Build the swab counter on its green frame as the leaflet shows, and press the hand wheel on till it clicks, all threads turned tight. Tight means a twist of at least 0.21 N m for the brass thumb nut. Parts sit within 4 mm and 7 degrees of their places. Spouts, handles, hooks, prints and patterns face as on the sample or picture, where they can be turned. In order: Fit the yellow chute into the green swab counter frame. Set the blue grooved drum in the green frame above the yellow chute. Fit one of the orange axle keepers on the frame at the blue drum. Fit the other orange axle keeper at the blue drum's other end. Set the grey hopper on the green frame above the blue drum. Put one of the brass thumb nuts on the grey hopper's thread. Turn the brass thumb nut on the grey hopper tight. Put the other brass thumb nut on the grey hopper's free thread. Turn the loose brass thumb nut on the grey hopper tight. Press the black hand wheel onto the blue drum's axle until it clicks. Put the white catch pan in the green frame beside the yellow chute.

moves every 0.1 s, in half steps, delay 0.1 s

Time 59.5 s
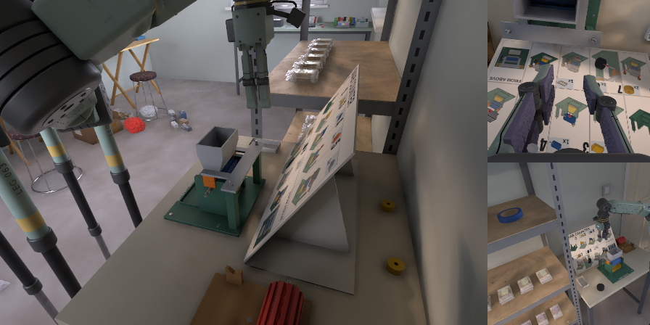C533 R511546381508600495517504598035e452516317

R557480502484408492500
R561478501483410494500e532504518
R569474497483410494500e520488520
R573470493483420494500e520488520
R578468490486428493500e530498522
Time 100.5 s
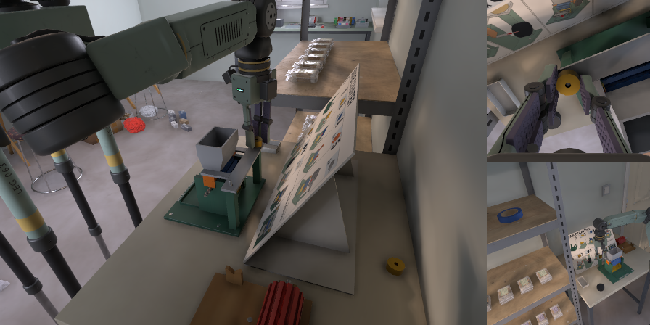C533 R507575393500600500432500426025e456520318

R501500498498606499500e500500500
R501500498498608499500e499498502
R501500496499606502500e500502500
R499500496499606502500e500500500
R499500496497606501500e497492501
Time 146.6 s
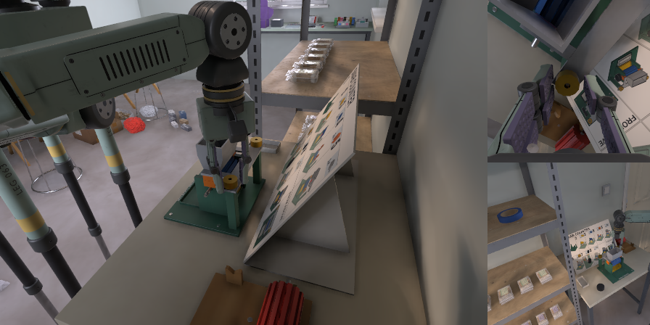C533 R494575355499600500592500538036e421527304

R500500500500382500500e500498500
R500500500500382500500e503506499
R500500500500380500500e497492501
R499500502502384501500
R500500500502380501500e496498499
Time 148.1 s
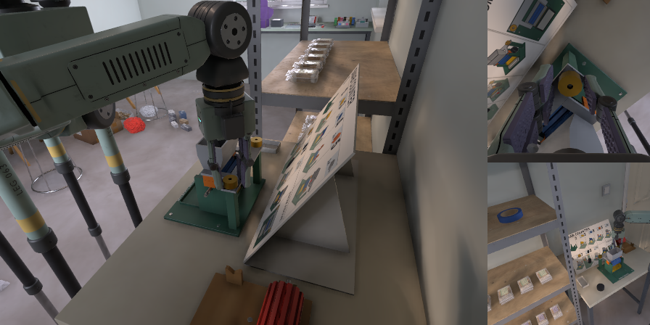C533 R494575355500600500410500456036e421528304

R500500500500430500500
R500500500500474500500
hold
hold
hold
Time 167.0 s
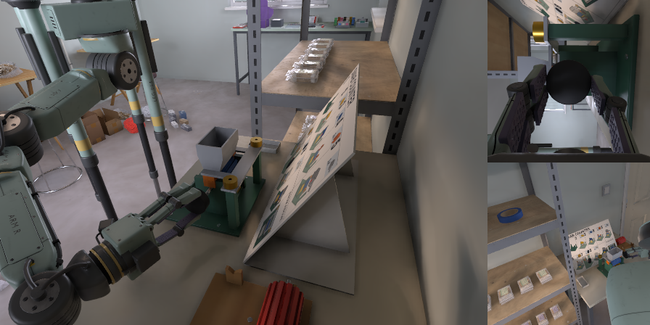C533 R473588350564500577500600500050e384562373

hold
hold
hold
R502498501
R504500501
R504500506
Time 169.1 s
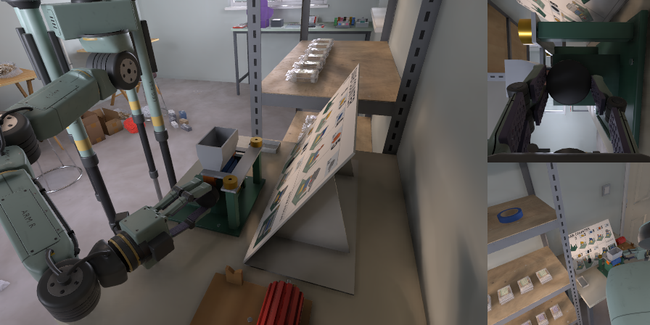C533 R477590356564500577500600500050e381562374

hold
R500500500500500500500
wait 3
R499500497500500500510
hold
hold
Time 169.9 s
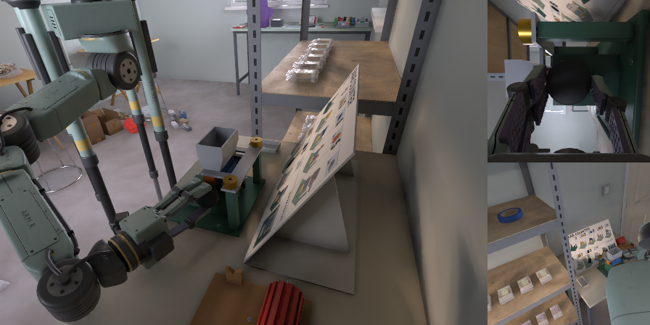C533 R477590356564500577500600500050e381562374

hold
hold
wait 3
R501500503
hold
hold
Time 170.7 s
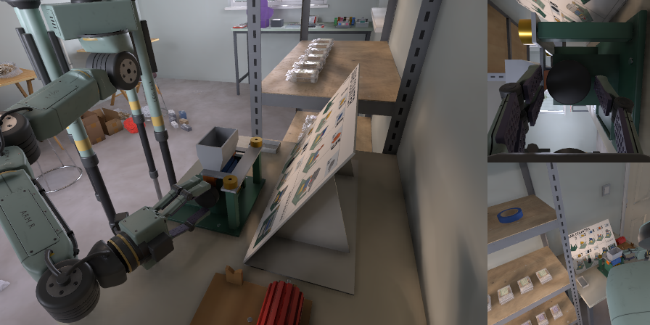C533 R477590356564500577500600500060e381562374

hold
R494498483
R483496470500500500540
R468484484500498500540
R452468508497496501540
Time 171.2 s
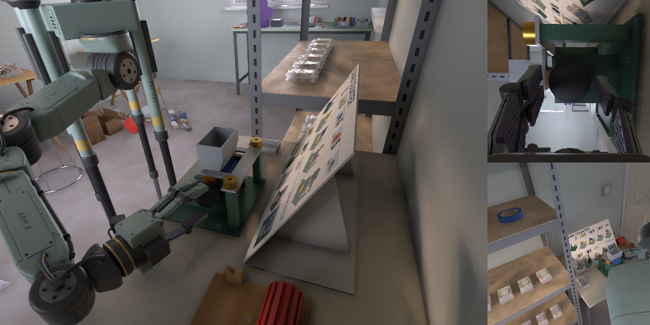C533 R476589353564500577500600500060e382562373

R438454531490488505540
R432452546484480509536
R438462571474466514500e471398511
R449476592467456516500e488388510
R465488608461452513500e495398513
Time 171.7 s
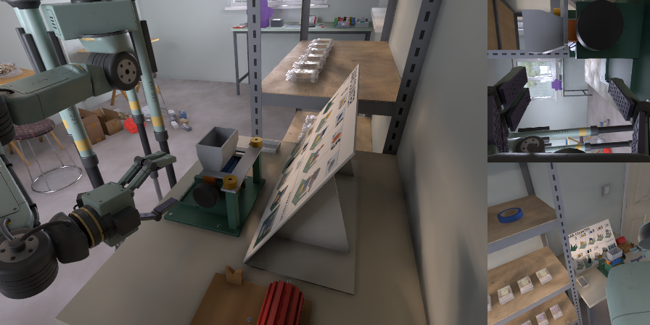C533 R461580362552513584495599488096e371547376

R474498612458450510500
R484504613457448508500
R493508612456450505500
R504508617455448501500e522442510
R514510614455448496500
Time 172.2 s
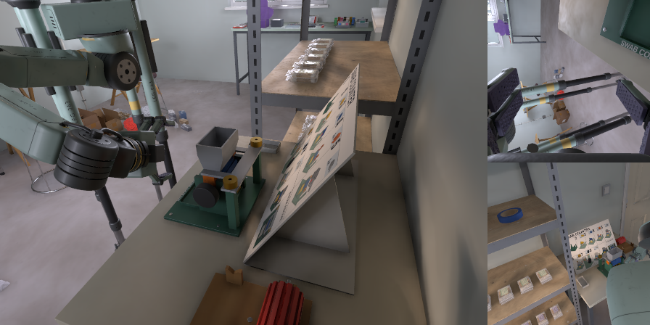C533 R455579391512549586500587450106e372524380

R529510608457448491500e551452501
R543510603458450487500e567460497
R558510598459450483500e582484485
R568510587461450479500e598496482
R580510578464450476500e613492488
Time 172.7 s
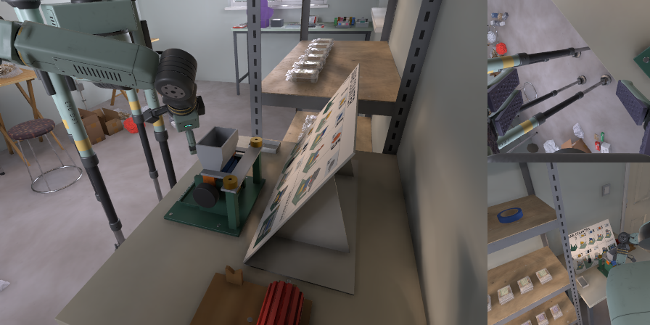C533 R462582417485577562530563429107e386513380

R589510571465452472500e620504491
R595514560469452469500e620506499
R599522551472452466500e616516504
R602530535476454466500e603532503
R609540523479456465500e593534506
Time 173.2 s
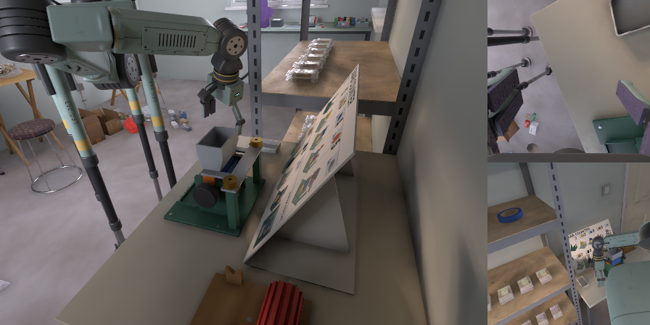C533 R487585436486596523576525440107e416514378

R603548503485466471500
R595550490491476478500
R568542482496488488500
R544530484498496495500
R521518489
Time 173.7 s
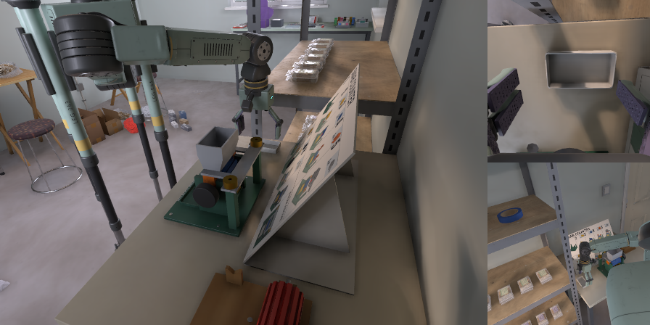C533 R511596438503599510593501463106e436522380

hold
R501502496
R501500498
hold
R497508501
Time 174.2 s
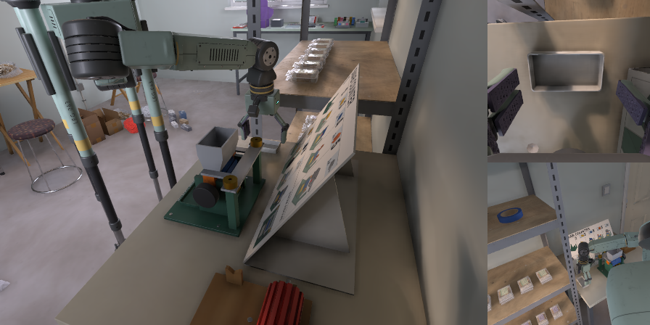C533 R514599436504599509593500463106e437523381

R497518501500498500500
R497524501
R498524499
R498516499
R499510502
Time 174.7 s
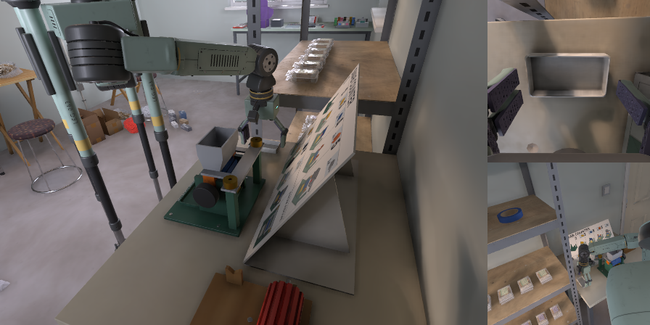C533 R513603436504599509593500463107e438525380

hold
R500500500
R501498498500500500481
R500500500
R500500500
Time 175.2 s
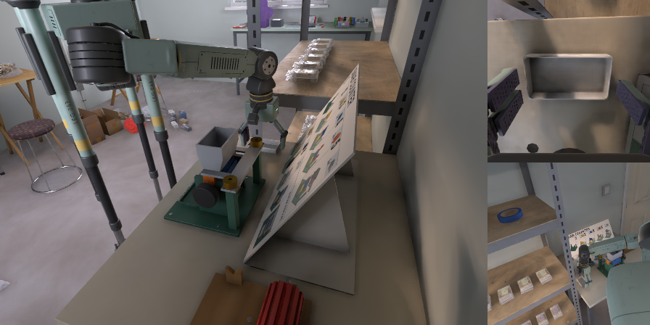C533 R513604436504599510593500463105e438526380

hold
hold
hold
hold
R500500500500500500495
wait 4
R492488505500498500500
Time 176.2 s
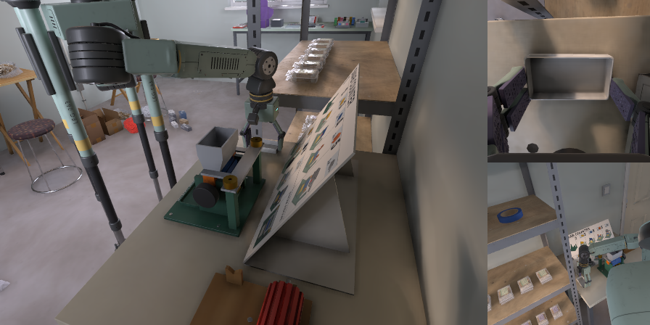C533 R513604436504599510593500463092e438526380

R481474512500492500500
R469462514500474500500
R459456513500452500500
R452460508500432500500e474508489
R451466501502418501500
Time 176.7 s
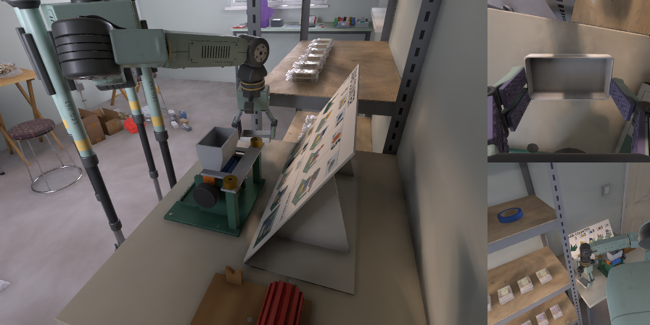C533 R507597439503599510598499481092e434523380

R453474496501412503500
R450478490499408502500
R452484485499410502500
R452488480500408500500
R453492477500410500500
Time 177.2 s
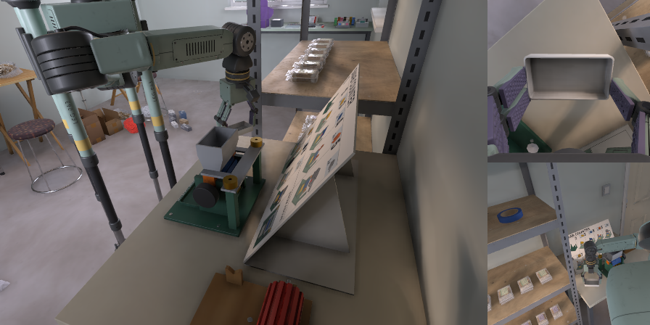C533 R493590437494599508577500563092e427527376

R453496477499410502500e471528485
R455496473499410502500e472530488
R456496469499406502500e468526488
R458496468500410500500e460510492
R460496464500408500500e452488497
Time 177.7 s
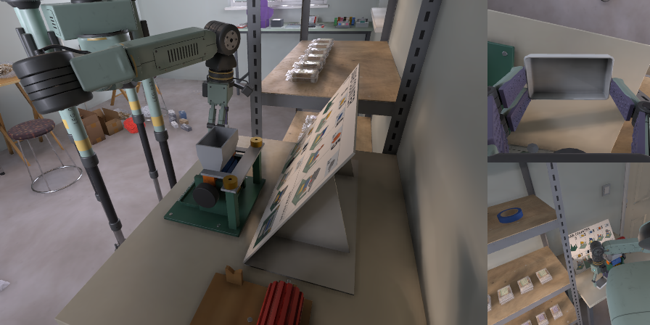C533 R481588430490599501505500600092e419534373

R465496462499410502500e448480498
R466496460499408502500e444478501
R468494459500408500500e442494500
R471494457500410500500e435490502
R474496454500410500500e435502502
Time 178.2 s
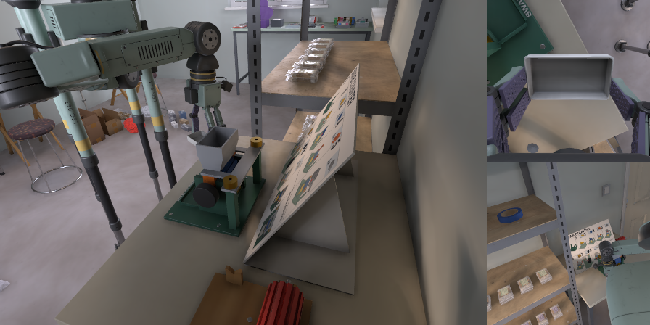C533 R472587420493600493430500572092e404531372

R477496453497408501500e436512500
R479496452499408502500e434504506
R482496451500410500500e435508510
R484498450500408500500e436528506
R488502451498408499500
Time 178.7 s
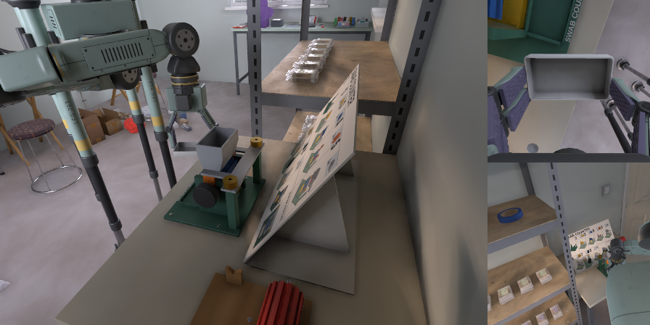C533 R466586407501599490400500497092e387532373

R491508448497408501500
R495512449499410502500
R501518449500408500500
R507524451500414500500
R513536454498426499500
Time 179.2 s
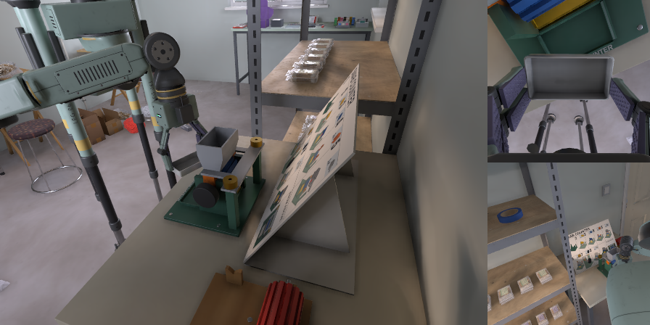C533 R465589394508599494434500425092e375545375

R518542457498442499500
R521538467498466499500
R519530477498484499500
R510516489
R503504497
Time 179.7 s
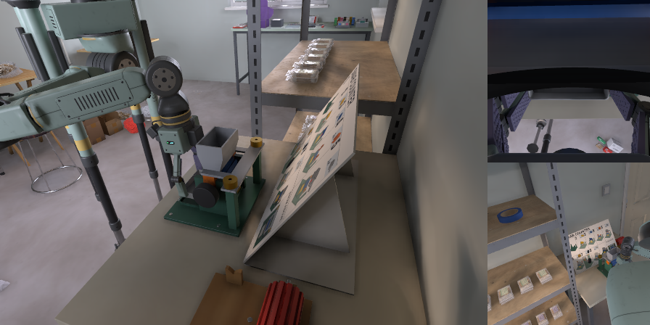C533 R469598385510599496465500406092e375553375

hold
hold
R499502502
R499504502
R500506500502500501500
R500508500
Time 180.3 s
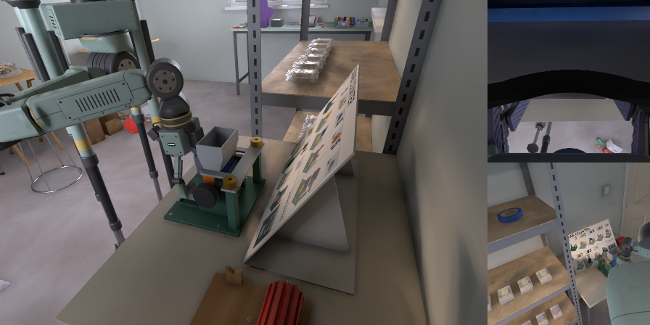C533 R470599385510599496465500406092e375554375

R500510500
R500512500
R500512500
R500512500
hold
